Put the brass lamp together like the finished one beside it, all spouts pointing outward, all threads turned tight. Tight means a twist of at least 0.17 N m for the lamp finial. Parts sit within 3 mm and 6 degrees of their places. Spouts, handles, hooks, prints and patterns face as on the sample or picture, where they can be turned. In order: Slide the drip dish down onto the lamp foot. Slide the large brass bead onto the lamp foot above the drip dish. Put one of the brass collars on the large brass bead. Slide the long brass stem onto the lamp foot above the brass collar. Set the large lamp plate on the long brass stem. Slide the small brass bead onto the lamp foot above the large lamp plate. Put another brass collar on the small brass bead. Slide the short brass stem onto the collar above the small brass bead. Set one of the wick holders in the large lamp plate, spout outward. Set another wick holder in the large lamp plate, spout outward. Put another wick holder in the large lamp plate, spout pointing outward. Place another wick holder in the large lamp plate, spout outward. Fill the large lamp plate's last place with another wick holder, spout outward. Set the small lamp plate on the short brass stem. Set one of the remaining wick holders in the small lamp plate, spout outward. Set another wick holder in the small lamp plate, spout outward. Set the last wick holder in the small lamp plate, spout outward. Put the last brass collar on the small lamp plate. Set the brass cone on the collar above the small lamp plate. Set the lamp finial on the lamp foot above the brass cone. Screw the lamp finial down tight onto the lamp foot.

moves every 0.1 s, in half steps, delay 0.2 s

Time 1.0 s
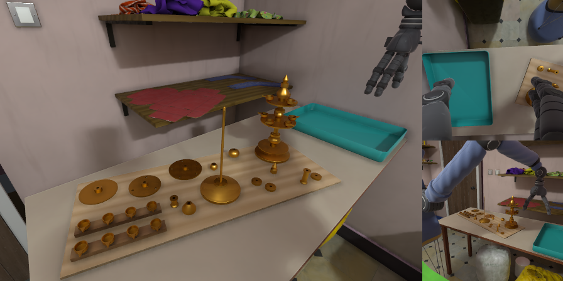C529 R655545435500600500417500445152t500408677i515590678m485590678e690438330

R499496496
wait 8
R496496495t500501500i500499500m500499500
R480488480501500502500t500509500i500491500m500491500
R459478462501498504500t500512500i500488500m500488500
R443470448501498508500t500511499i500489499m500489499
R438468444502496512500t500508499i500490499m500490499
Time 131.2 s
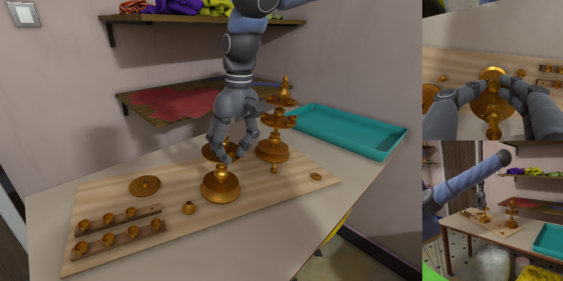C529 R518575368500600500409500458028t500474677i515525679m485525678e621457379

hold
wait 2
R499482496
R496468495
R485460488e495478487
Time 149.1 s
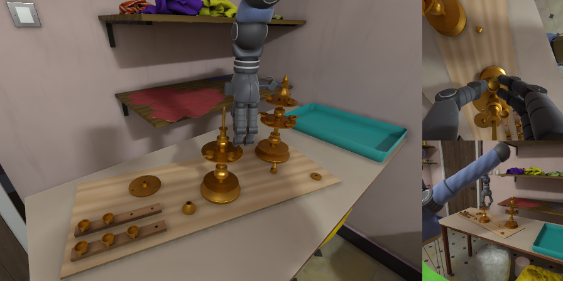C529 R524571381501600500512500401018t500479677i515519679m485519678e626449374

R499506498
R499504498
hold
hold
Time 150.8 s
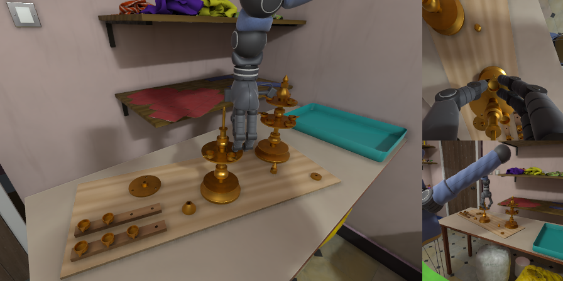C529 R524575381500600500512500401018t500479677i515519679m485519678e626452376

hold
hold
Ri500495498
Rt500502499i500498499m500498499
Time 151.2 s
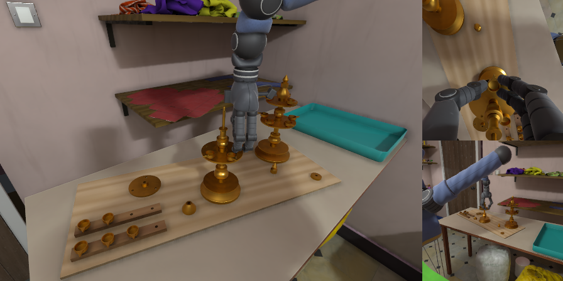C529 R524575381500600500512500401018t500479677i515519679m485519678e626452376

Rt500499500i500501500m500501500
Rt500498500i500502500m500502500
Rt500497500i500503500m500503500
Rt500496500i500504500m500504500
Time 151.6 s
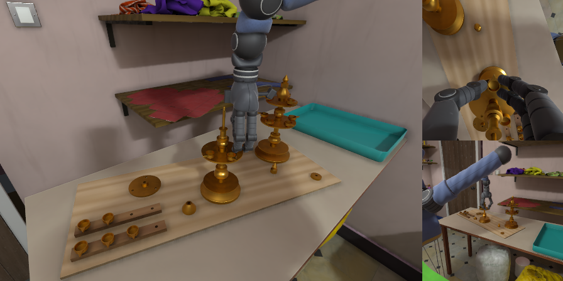C529 R524575381500600500512500401021t500477677i515520679m485520678e626452376

Ri500504500m500504500
Ri500504500
Ri500502500
hold
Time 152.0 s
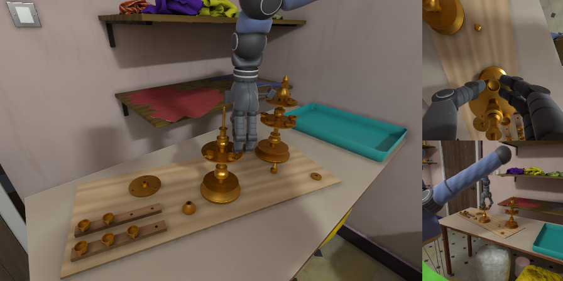C529 R524575381500600500512500401029t500473677i515525679m485525678e626452376

hold
R499482498
R500468494500502500500
R498458482500504500500
R495458463500506500500
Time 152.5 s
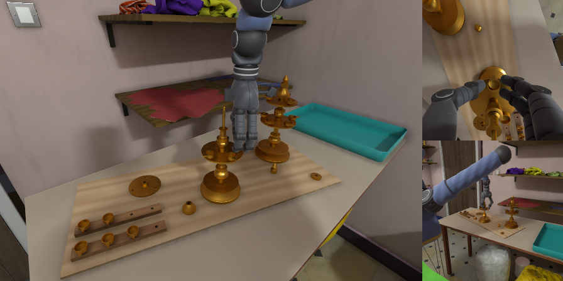C529 R524572381500600500511500401030t500473677i515526679m485525678e627451375

R487468434500516500500
R477480413500528500500e476484492
R461496408500536500500e454488497
R446510413500542500500i500499500e436500506
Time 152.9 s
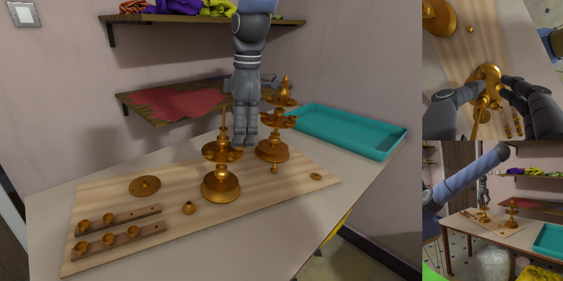C529 R521565369500600501499501400030t500473677i515526679m485525678e625447372

R430524434497544499500e417510512
R417530453498546501500e407518514
R410536468498548501500e403526513
R408540475498550501500e403532513
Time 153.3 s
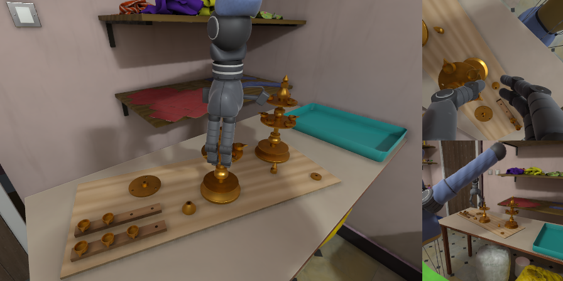C529 R506570354501600501466501406029t500473677i515525678m485525678e606447374

R409542477499550503500e404538511
R414546473501550502500e408544509
R420550465501548502500e409548507
R423552457501546502500e412548504
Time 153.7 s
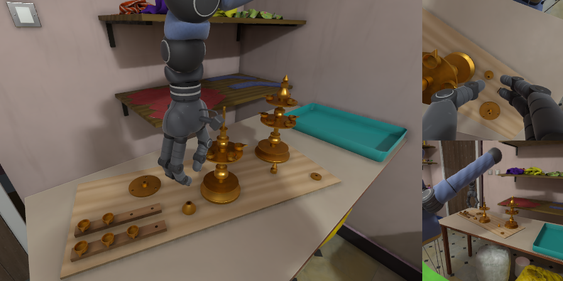C529 R486579350501600500433501425029t500473677i515525678m485525678e584454375

R424548453501542502500e413546499
R421544452501538502500e411546494
R423540455501530502500e415542488
R429540462501522502500e425540486
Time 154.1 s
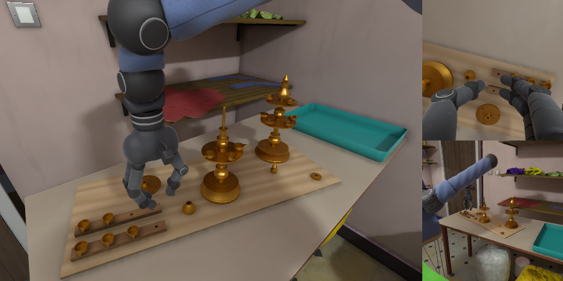C529 R469590340501600500413501451029t500473677i515525678m485525678e563463374

R450540473501512502500
R471540485
R489524493
R497508497
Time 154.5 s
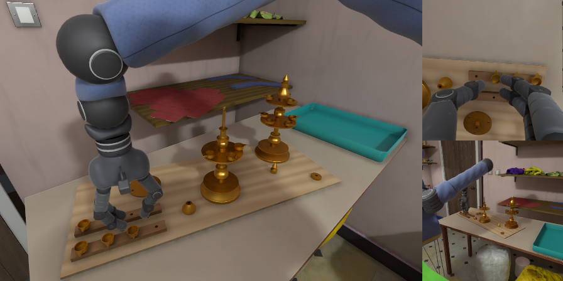C529 R457600335501600500408501460029t500473677i515525678m485525678e549470372

hold
hold
R499518498
R499536498
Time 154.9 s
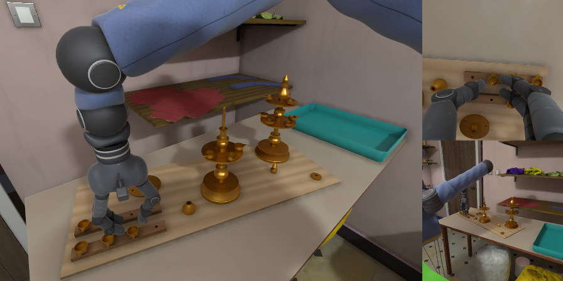C529 R457601335501600500408500460029t500473677i515525678m485525678e549471372

R499538498
R501526497
R501512497e499508504
hold
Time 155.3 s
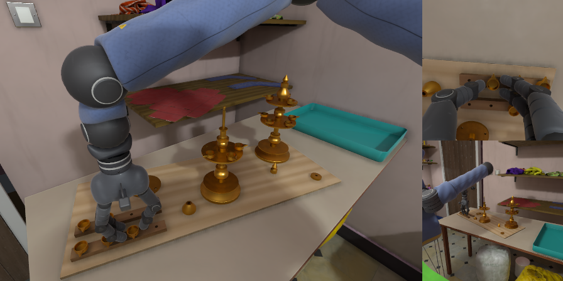C529 R457609335501600500408501460029t500473677i515525678m485525678e547477373

hold
Ri500501500
Rt500505500i500495500m500496500
Ri500494500m500495500
Rt500505500m500495500
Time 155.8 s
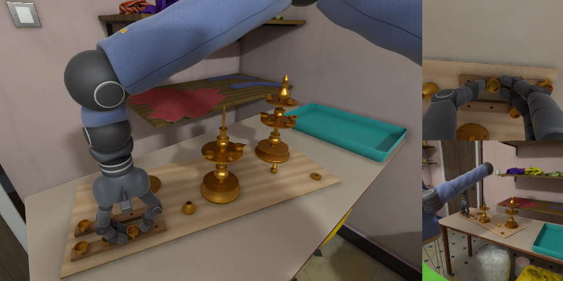C529 R457609335500600500408500460029t500473677i515525678m485525678e547476373

Rt500506500i500494500m500495500
Rt500501500i500499500m500495500
R499500496t500502499i500498499m500499499
Rt500504498i500496498m500498498
